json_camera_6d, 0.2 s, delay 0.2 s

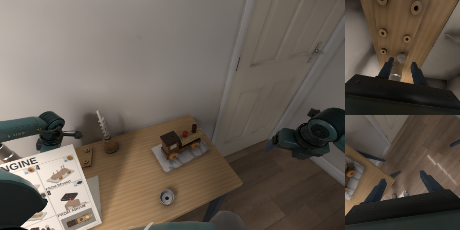R 377 125 538, 10 50 86, 95 22 -24, 90. L -490 185 654, -36 77 53, 29 63 -72, 47. Base. Head 17 41. Camera 1432, 0 -75 -66
{"right": {"position": [0.377, 0.125, 0.538], "rotation": [0.304, -0.839, 0.452, 0.947, 0.216, -0.238], "gripper": 0.090}, "left": {"position": [-0.490, 0.185, 0.654], "rotation": [0.886, 0.102, 0.453, 0.294, 0.632, -0.717], "gripper": 0.047}, "base": [0.000, 0.000, 0.000], "head": [0.299, 0.722]}

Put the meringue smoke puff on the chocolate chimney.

{"right": {"position": [0.377, 0.125, 0.538], "rotation": [0.304, -0.839, 0.452, 0.947, 0.215, -0.238], "gripper": 0.090}, "left": {"position": [-0.508, 0.217, 0.676], "rotation": [0.886, 0.103, 0.453, 0.294, 0.631, -0.718], "gripper": 0.047}, "base": [0.000, 0.000, 0.000], "head": [0.298, 0.722]}
